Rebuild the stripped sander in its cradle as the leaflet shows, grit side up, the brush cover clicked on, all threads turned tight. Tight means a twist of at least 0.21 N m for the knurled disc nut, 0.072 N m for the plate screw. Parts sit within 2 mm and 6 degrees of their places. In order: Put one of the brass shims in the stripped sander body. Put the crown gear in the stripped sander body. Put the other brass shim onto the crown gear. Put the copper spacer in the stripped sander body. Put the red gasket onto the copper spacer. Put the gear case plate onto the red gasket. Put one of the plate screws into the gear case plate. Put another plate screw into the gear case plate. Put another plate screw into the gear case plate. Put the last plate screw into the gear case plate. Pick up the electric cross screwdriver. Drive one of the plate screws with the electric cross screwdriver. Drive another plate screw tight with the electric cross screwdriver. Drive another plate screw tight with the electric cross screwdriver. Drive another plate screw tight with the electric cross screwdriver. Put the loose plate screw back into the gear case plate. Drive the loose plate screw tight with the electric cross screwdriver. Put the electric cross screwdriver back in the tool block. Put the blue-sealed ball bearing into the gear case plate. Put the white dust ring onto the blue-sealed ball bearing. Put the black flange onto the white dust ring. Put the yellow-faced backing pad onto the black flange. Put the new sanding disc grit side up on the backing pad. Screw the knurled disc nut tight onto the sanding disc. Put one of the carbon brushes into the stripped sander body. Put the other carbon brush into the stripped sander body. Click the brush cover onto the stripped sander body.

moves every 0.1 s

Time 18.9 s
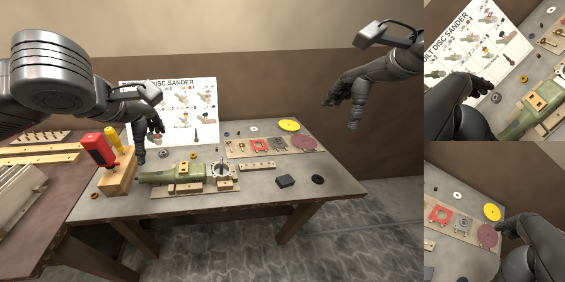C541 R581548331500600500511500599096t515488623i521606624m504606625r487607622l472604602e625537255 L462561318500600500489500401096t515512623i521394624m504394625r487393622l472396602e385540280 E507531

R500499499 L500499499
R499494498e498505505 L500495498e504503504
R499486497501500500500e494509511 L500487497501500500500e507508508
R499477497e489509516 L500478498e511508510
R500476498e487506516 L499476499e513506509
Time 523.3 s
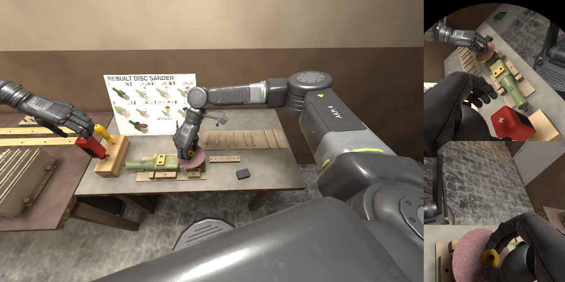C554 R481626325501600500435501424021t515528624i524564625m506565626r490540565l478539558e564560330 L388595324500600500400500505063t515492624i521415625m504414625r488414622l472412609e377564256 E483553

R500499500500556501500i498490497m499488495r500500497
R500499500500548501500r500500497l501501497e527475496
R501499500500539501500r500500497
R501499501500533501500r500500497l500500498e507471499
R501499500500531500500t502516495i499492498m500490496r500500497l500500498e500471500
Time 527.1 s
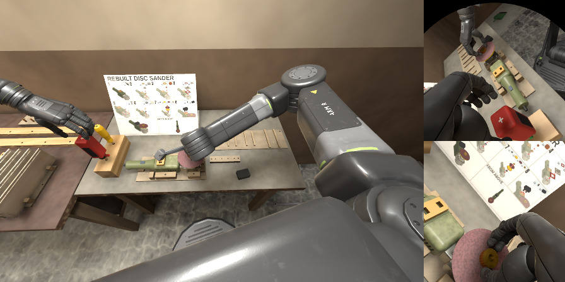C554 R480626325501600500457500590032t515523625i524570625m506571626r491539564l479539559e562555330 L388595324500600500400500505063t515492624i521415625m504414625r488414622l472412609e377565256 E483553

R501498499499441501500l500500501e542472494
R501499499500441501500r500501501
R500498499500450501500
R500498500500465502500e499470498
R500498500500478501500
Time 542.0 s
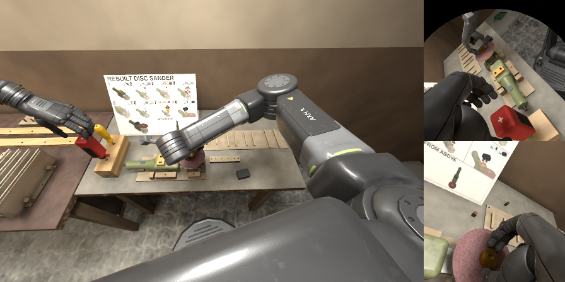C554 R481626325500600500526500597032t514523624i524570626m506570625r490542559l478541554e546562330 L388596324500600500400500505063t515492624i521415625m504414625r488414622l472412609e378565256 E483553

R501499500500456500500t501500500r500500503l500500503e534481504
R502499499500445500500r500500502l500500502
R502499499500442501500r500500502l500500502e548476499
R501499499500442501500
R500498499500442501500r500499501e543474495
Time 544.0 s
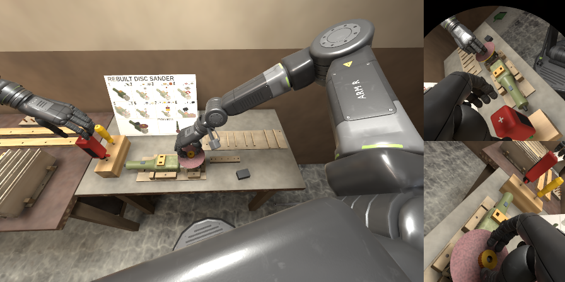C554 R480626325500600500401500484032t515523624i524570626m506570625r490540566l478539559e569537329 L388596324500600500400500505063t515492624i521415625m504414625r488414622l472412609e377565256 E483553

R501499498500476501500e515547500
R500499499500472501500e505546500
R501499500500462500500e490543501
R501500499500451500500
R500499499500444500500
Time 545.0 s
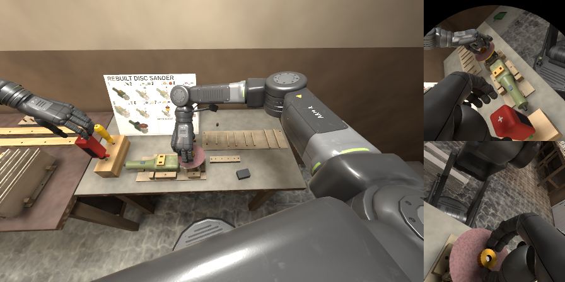C554 R480626324499600499494499400032t515523624i524570626m506570625r490540566l478539559e549560330 L388596324500600500400500505063t515492624i521415625m504414625r488414622l472412609e378565256 E483553

hold
hold
R501499500
hold
hold
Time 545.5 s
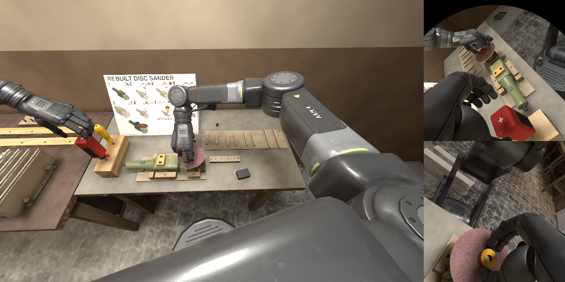C554 R480626324499600500500500400032t515523624i524570626m506570625r490540566l478539559e548560330 L388596324500600500400500505063t515492624i521415625m504414625r488414622l472412609e377565256 E483553

R501500500
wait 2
R501499499
hold
Ri500498500m500499500
R502499499t500504500i500494500m500495500
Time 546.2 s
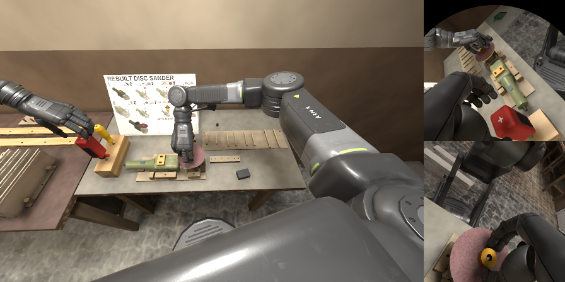C554 R480626324500600500500500400032t515523624i524570626m506570625r490540566l478539559e548560330 L388596324500600500400500505063t515492624i521415625m504414625r488414622l472412609e377565256 E483553

R503499499
R503499500t500504500i500494500m500495500
Rt500499500i500499500m500495500
R502499500500515500500m500495500e512498501
R502500500500535500500t501505499i499496499m500498499
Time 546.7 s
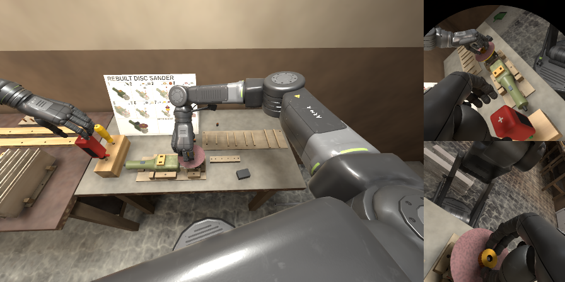C554 R480626324500600500495500400025t515524624i524565626m506563626r490540566l478539559e550560330 L388596324500600500400500505063t515492624i521415625m504414625r488414622l472412609e378565256 E483553

R502500500500551500500t501513497i499492498m500496497r500500498l500500498e545496500
R502499500500558500500t502519495i499489497m500493496r500500497l501500497
R502499500500558500500t503519495i498489497m500491496r500500497
R502499499500557501500r500500497l501501498e542486494
R501498499500549501500i498489496r500500497l500500498e528475496
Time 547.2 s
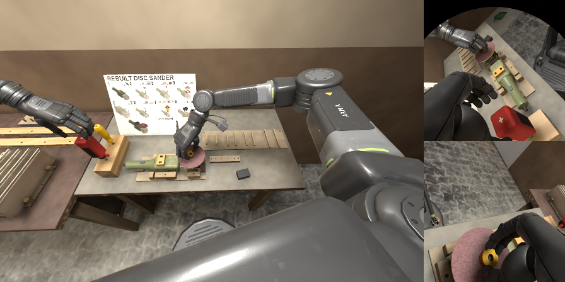C554 R480626325501600500420501440020t513528624i524563626m506563625r490540562l479540556e570557329 L388595324500600500400500505063t515492624i521415625m504414625r488414622l472412609e377564256 E483553

R501498499500539501500t505518495r500500497l500500498e515467498
R501499499499530501500r500500497l500500498e500460500 Le500499501
R501499499500526501500
R502499499500525500500i498489497r500501497l500501498e486457500
R502498498500524500500t504513497i498492498m499494498l500501498 Le501501501
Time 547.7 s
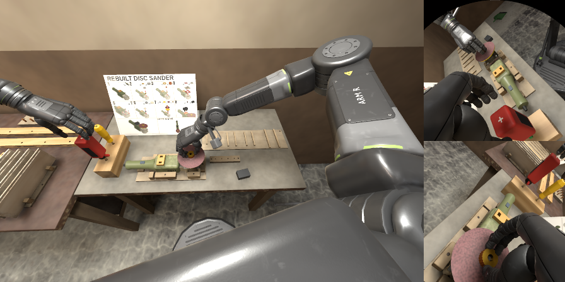C554 R480626325500600500401500488020t514527624i524563625m507562625r490540558l479540553e571539329 L388596324500600500400500505063t515492624i521415625m504414625r488414622l472412609e377564256 E483553

R502499498499522500500i498491498l500501498
R501499497500521500500t504515496i498489497m499492497r499501499
R501499498500522500500t504518495l500501499
R501499499500522500500t504519495i498488496m500491497r500502499e511526500 Le501500501
R502500499500530500500m500492497
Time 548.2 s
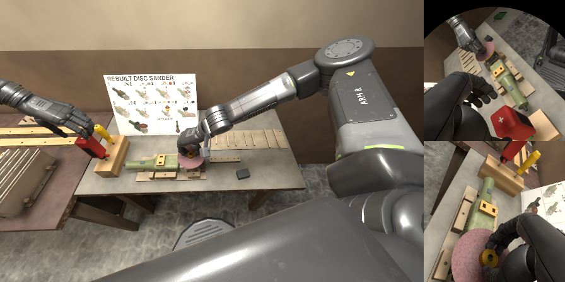C554 R480626325500600500403500523020t514527624i524563626m506562625r490542556l478542551e574542328 L388595324500600500400500505063t515492624i521415625m504414625r488414622l472412609e377565256 E483553

R501499499500543500500e497535501
R501499499500554500500
R501499499500559500500e467531505
R501499499501559500500
R501499499501559499500e448524504
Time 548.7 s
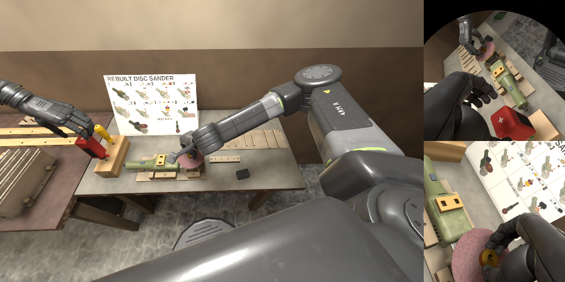C554 R480626325499600499449500586020t514527624i524563626m506562625r490543556l478542551e566557330 L388596324500600500400500505063t515492624i521415625m504414625r488414622l472412609e377565256 E483553

R501499499500559499500
R500499498500558499500e446517498
R501499498500545499500e457506497
R500499498500525499500t506519494
R501499499
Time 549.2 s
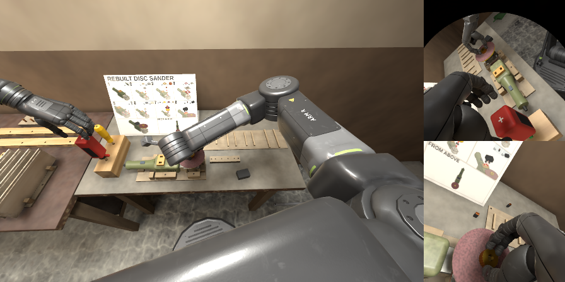C554 R481626325499600500524500597020t513527624i524563626m506562625r490543556l478542551e546563330 L388596324500600500400500505063t515492624i521415625m504414625r488414622l472412609e378565256 E483553

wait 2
Rt504513497i499491498m500494498
Rt501504499i500497499m500498499
Rt500499500i500501500m500501500
Rt500499500m500501500
Rt500498500i499502500m500502500
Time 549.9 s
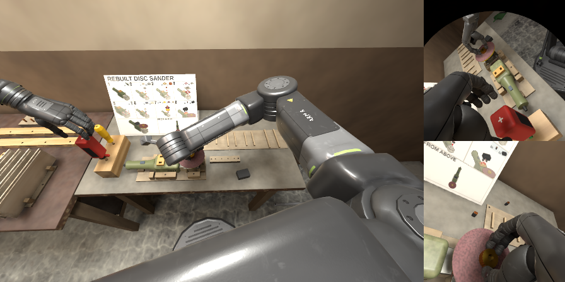C554 R480626325499600500526500597024t514526624i524565626m506564626r490543556l478542551e546563330 L388596324500600500400500505063t515492624i521415625m504414625r488414622l472412609e378565256 E483553

Rt500498500i500502500m500502500
Rt500496500i500506500m500506500r500499502l500499501
Rt501498500i500504499m500507499r500499504l500498504
Rm501504499l501497504
Rt501501500m501501500r500499506l501499505
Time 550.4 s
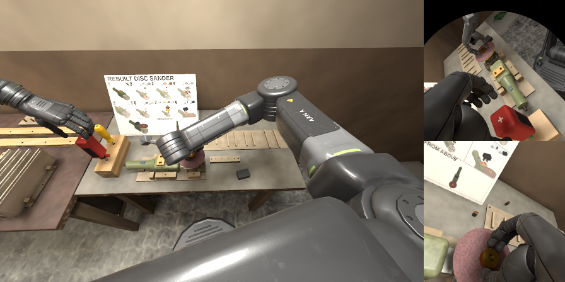C554 R480626325500600500526500597033t514522624i523570625m506571625r490542559l478540554e546563329 L388596324500600500400500505063t515492624i521415625m504414625r488414622l472412609e378565256 E483553

R501499499500495500500
R501499500500477500500r500499505l500500503e515488503
R501499500500458500500r499500502
R502499500500445500500r500500502l500500502e546474504
R502499499500442501500r500500501
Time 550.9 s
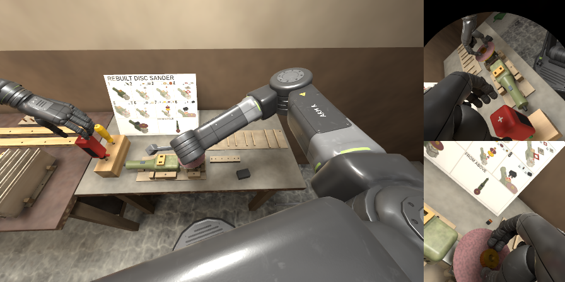C554 R480626325501600499482501598032t515523624i523570625m507571625r490541565l478539559e556557331 L389596324500600500400500505063t515492624i521415625m504414625r488414622l472412609e378565256 E483553

R501498499500442501500e548476497
R500499498500442501500
R500498498500442501500e531471494
R501499499500445501500
R501497501500460502500
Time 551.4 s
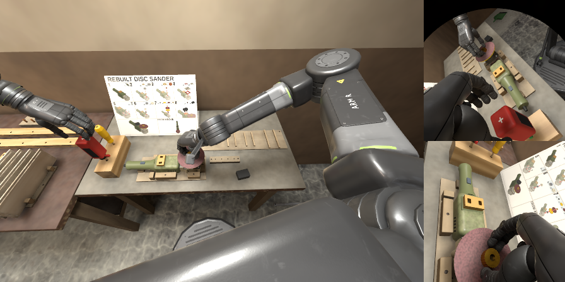C554 R480627325501600500410501543032t515523624i523570625m507571625r490540566l478540559e572546329 L388596324500600500400500505063t515492624i521415625m504414625r488414622l472412609e377565256 E483553

R500499501500476502500
R500498500499486501500
R501499499499488500500
R501499499500488500500e485476499
R501499498500488500500
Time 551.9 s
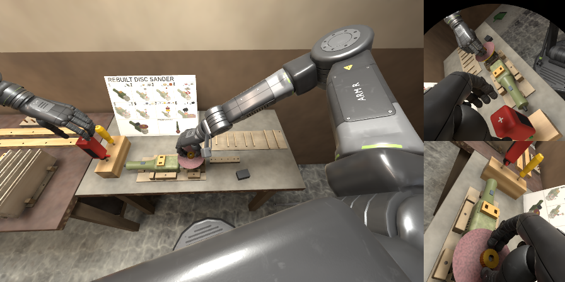C554 R480627325500600500401500514032t515523624i523570625m507571625r490540566l478540559e569535329 L388596324500600500400500505063t515492624i521415625m504414625r488414622l472412609e377565256 E483553

R501499498500488500500
R500498501500488500500e476472496
R500499501501488500500e498501501
R501499501501486500500e520530504
R503500498500482500500e530549505
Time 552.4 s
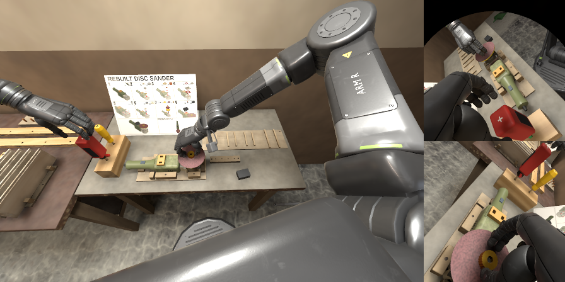C554 R480626325500600501400500494033t515523624i523570625m507571625r490540566l478540559e566531328 L388596324500600500400500505063t515492624i521415625m504414625r488414622l472412609e378565256 E483553

R503500499499478500500e526551502
R501499499499476501500e515548501
R500499499500476501500e508542500
R500498499500468500500e498543500
R501499499501457500500
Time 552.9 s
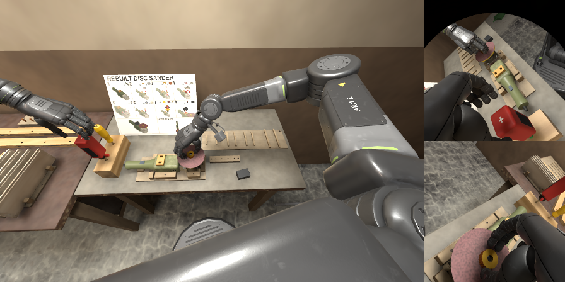C554 R480626325500600500410500456032t515523624i523570625m507571625r490540566l478540559e572552329 L388595324500600500400500505063t515492624i521415625m504414625r488414622l472412609e377565256 E483553

R501499498500447500500
R501500499500442501500
R500500499500441500500
R500500499500442500500e446502501
R501498499501456500500
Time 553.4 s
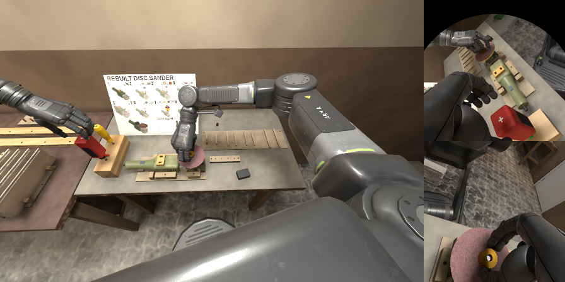C554 R480626324499600499478499402032t515523624i523570625m507571625r490540566l478540559e554561330 L388595324500600500400500505063t515492624i521415625m504414625r488414622l472412609e378565256 E483553

R502499499501475499500
R502499500501492499500
hold
hold
R502499500t500503500i500498500m500497500
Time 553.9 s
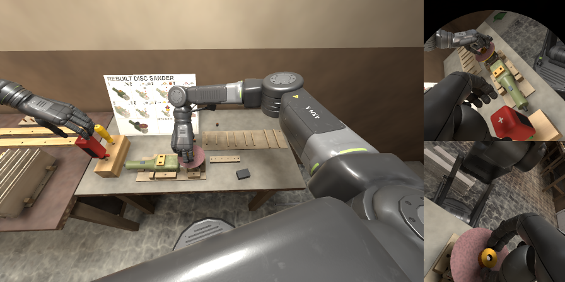C554 R480626324500600499500499400032t515523624i523570625m507571625r490540566l478540559e548560330 L388596324500600500400500505063t515492624i521415625m504414625r488414622l472412609e378565256 E483553

R503500500t500505500i500496500m500495500
Rm500495500
R503499500500503500500t500504500i500496500m500495500
R502499500500521500500t500499500i500496500m500499500
R502500500500541500500i500499500e536499501
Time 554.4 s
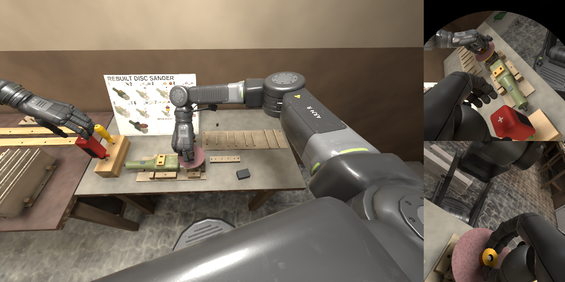C554 R480626325500600500497500400024t514526625i524566625m507566626r490540566l478540559e550561330 L388596324500600500400500505063t515492624i521415625m504414625r488414622l472412609e378565256 E483553

R502500500500554500500t501508498i500498499m500496498r500500499
R502499500500558500500t502516496i499495498m499492497r500500497l501500498
R501498499500558501500t503521494i499492498m499490496e546489495
R501498499500556501500i499491498m499489496r500500497l501500497
R500498499500547501500r500500497e524471497
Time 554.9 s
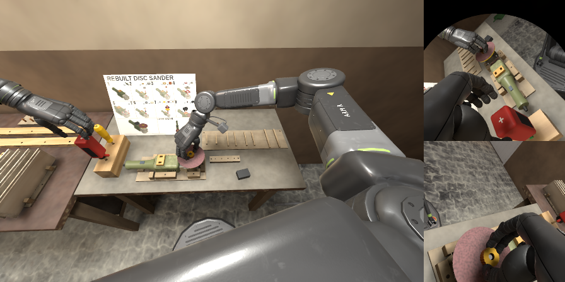C554 R480626325501600500417501444021t514529624i524565625m506565625r490540563l479540557e571556329 L388595324500600500400500505063t515492624i521415625m504414625r488414622l472412609e377565256 E483553

R500498499500536501500l500500498e511464499
R500498499500529501500r500500497l500500498e497456501
R500498500500526500500t502513496i499494498m500493497l500500498
R501498500500525500500t501513497m500494498r500500497l500501498
R501498499500524500500l500501498
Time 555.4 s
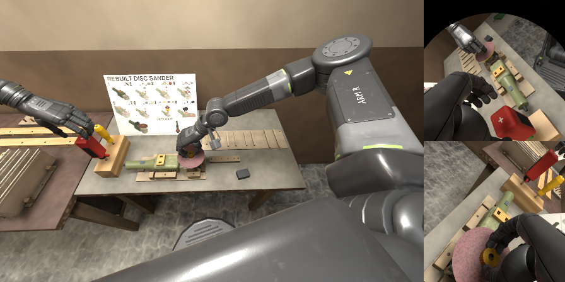C554 R480627325500600500400500491021t515528624i524565625m506564625r491540559l479540554e571539329 L388596324500600500400500505063t515492624i521415625m504414625r488414622l472412609e377565256 E483553

R501498498500523500500i499495499r499501498l500501498
R501499499500523500500
R501499500500523501500
R501499500500528500500t503517495i499493498m500492497r500501499l500501499
R501499499500540500500t503513496i499494498m500493497e502532501
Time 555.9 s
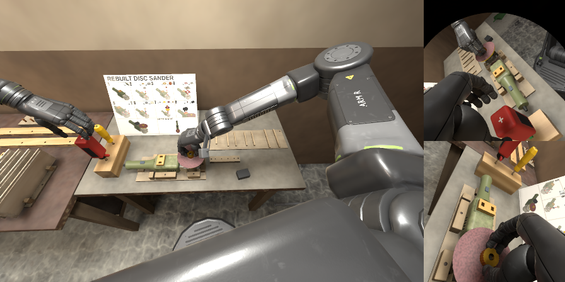C554 R480626325500600499404500529021t514528624i524565625m506564625r490541557l478541552e575545328 L388595324500600500400500505063t515492624i521415625m504414625r488414622l472412609e377565256 E483553

R500499500500551500500r500502499
R500498500501557500500t502515496i498493498m500492497
R500498500501558500500t502517495i498492498m500492497e459528505
R501498500501559500500t502520494m500491496
R501498500500558500500e449522501
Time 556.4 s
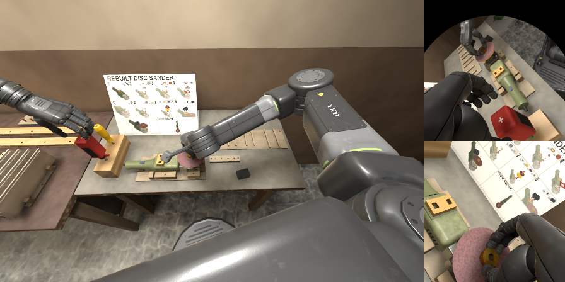C554 R480626325499600500462500592021t514528624i523565625m506564625r490543556l478542551e563560330 L388595324500600500400500505063t515492624i521415625m504414625r488414622l472412609e377565256 E483553

R501499499500559499500e445520498
R501498499500550499500e452507498
R501498499500531499500
R501498500500512499500
hold
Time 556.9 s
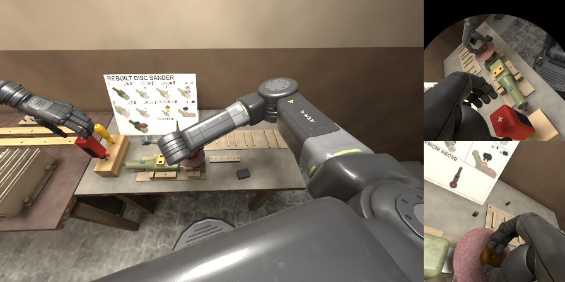C554 R481626325499600500525500597021t514528624i523565625m507564625r490543556l478542551e547564329 L388595324500600500400500505063t515492624i521415625m504414625r488414622l472412609e378565256 E483553

hold
Rt502514496i499494498m499493497
Rt501506499i500498499m500497499
Rt500499500i500501500m500501500
Rt500499500i500501500
Rt500499500i500502500m500502500
Rt500499500i500503500m500502500
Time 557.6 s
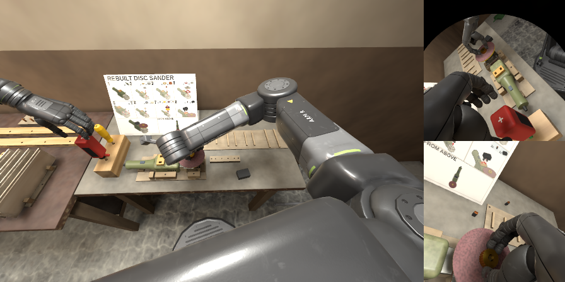C554 R480626325500600500526500597025t513525624i523566625m506566625r490543556l478542551e546564329 L388595324500600500400500505063t515492624i521415625m504414625r488414622l472412609e378565256 E483553

Rt500498500i500503500m500503500
Rt500498499
hold
Rt501500500m500502500r500499502l500499502
R501499499500499500500i500501500r500499504
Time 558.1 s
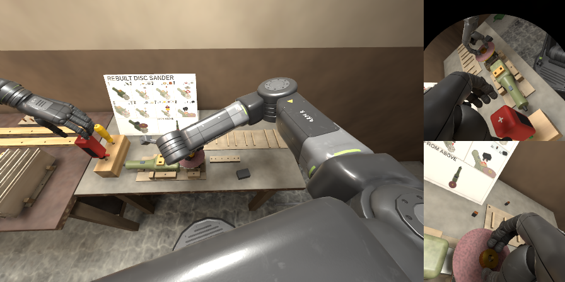C554 R480626325500600500526500597031t514523624i523569625m506569625r490542557l478541552e546564329 L388595324500600500400500505063t515492624i521415625m504414625r488414622l472412609e378565256 E483553

R501499499500483500500r500497505l501498505e510490502
R501499500500463500500t501500500r500499506l500499504
R502499500500448500500r500500504l500500503e542476504
R502499499500443501500r500501503l500500502
R501499498500442501500r500500502e548477498
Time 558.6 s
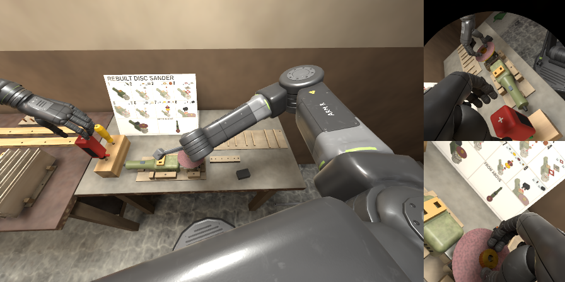C554 R480626325500600500460501592032t515523624i523570625m506570625r490541564l478540557e559557331 L388596324500600500400500505063t515492624i521415625m504414625r488414622l472412609e378565256 E483553

R501499498500442501500l501500501
R500499498500441501500r500499501l501500501e537470495
R501499499499442501500r500499501 Le500498500
R500498499500455501500l500499501
R500496501500470501500
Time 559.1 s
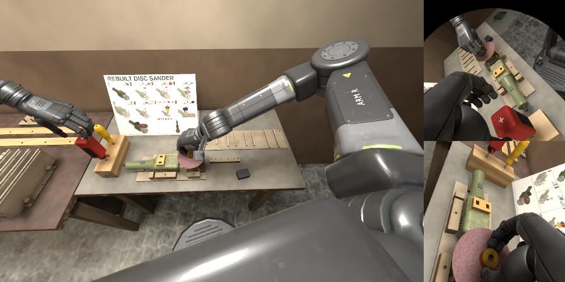C554 R480627325501600500405500530031t515523624i523570625m506570625r490540566l479539559e572543329 L388595324500600500400500505063t515492624i521415625m504414625r488414622l472412609e377565256 E483553

R500499499500482501500l500499501
R501499500499486501500
R501499499499487501500
R501499499500486500500
R501499499500487500500
